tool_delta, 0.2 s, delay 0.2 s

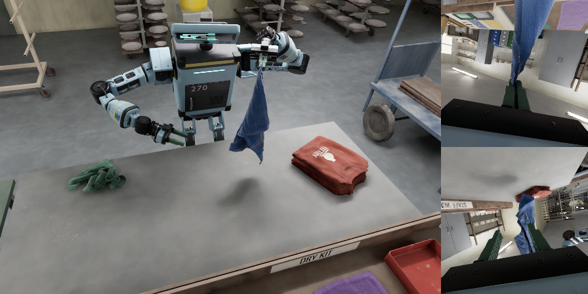R -158 956 1137, 95 27 -18, 18 1 98, 55. L 179 551 1114, -16 21 -97, 99 0 -17, 3. Base. Camera 2004, 2 66 75, 100 -3 0

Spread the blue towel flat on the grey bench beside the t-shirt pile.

R500500500 L500500500500500500498
